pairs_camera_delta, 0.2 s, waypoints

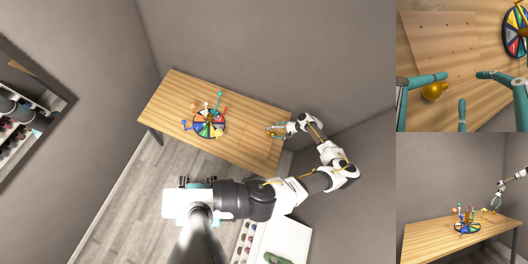R 530 -11 1222, -44 11 89, -31 -95 -4, 65, tips 0 -39 199, 33 19 200, -33 19 200. Base. Camera 2027, -1 -36 -93

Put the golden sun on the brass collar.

position x=+64 y=+23 z=+17 rotation rx=+1.8 ry=+0.8 rz=+7.9 grip=+1 index index_x=+0 index_y=+0 index_z=+0 middle middle_x=+0 middle_y=+0 middle_z=+0 | base forward=+0 left=+0 turn_left=+0.0
